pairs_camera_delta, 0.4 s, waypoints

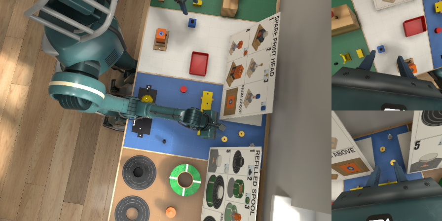R 231 81 1277, 62 27 73, -16 96 -21, 38. L 106 -453 1323, 27 41 87, -62 77 -17, 61. Base. Camera 1368, 1 -22 -98

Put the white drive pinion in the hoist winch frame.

R: position x=+70 y=+10 z=-2 | L: position x=+0 y=+0 z=+0 | base forward=+0 left=+0 turn_left=+0.0
